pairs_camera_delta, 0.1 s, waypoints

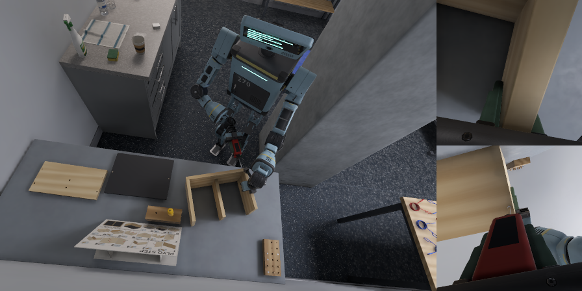R 120 31 1350, 20 87 -44, 97 -11 23, 42. L 170 264 1256, -16 42 89, 97 -12 23, 18. Base. Camera 2058, 15 -47 -87

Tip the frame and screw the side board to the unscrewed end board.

R: position x=+1 y=+5 z=-6 rotation rx=-0.3 ry=+0.9 rz=-0.2 grip=-10 | L: position x=-3 y=-6 z=+1 rotation rx=-0.3 ry=+0.0 rz=+0.2 grip=-18 | base forward=+0 left=-1 turn_left=+0.0
